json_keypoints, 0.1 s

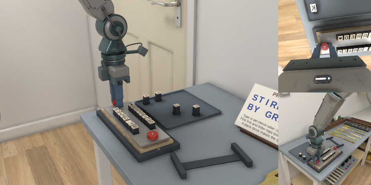R 499 117 46, 0 0 -100, 8 -100 0, 26. Base. Camera 282 -721 440, 30 87 -39, 94 -34 -5
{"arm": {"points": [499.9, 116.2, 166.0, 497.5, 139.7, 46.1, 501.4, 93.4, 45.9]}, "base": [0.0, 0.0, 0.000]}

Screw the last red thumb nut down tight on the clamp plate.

{"arm": {"points": [500.6, 114.3, 165.1, 504.1, 123.0, 45.0, 495.7, 104.8, 45.1]}}
